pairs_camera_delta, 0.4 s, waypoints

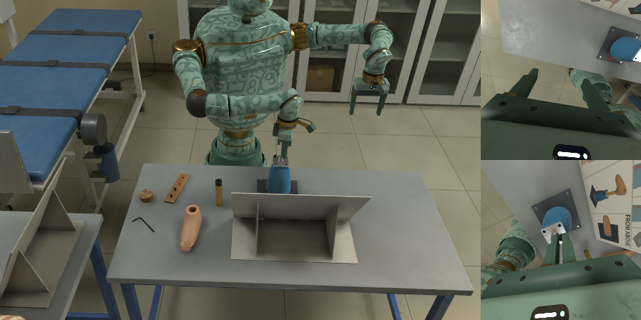R 155 -25 1520, -1 78 63, -20 62 -76, 7. L 440 -172 1514, -1 78 62, -100 -3 2, 85. Base. Camera 1868, 1 -78 -62

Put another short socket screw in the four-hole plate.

R: position x=+7 y=+7 z=+5 rotation rx=-0.5 ry=-1.1 rz=-1.9 grip=-7 | L: position x=-1 y=+0 z=+0 rotation rx=+0.0 ry=-0.7 rz=-0.1 | base forward=+0 left=-1 turn_left=+0.0
